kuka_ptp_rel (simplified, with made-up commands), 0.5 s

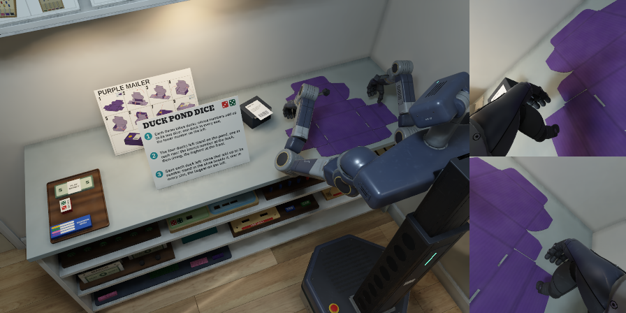R joints 11 50 5 73 3 -96 -14, 605 -304 64, -17 0 -98, 98 0 -17, 50, tips 15 15 124, 21 79 125, 4 79 125, -12 80 122, -28 81 109. L joints 18 60 -51 74 31 -90 33, 606 117 64, -17 0 -98, -98 0 17, 49, tips 15 -15 124, 21 -79 125, 4 -79 125, -12 -80 122, -28 -81 109. Torso joints 502. Base. Camera -450 803 1290, 60 -21 -77, -35 -94 -1

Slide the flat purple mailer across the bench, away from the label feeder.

R: PTP_REL {A1 0.17, A2 0.31, A3 -0.22, A4 -0.15, A5 0.14, A6 -0.16, A7 0.09}
R: GRIP(50.0)
L: PTP_REL {A1 0.08, A2 0.24, A3 -0.23, A4 0.19, A5 0.27, A6 -0.18, A7 0.25}
L: GRIP(49.7)
SET_torso({t1 -11.6})
